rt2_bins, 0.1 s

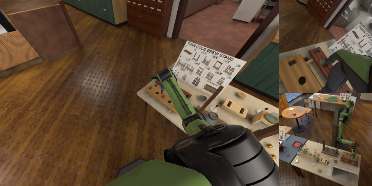R 519 -420 83, -9 -6 -99, 67 -74 -2, 96, tips 15 -12 123, 23 102 125, 6 106 125, -10 40 66. Base. Head -25 52. Camera 118 -32 685, 56 -26 -79, -42 -91 0

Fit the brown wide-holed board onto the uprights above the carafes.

0 130 113 126 130 124 111 0 128 128 128 128 128 128 128 128 128 128 128 128 128 128 128 128 128
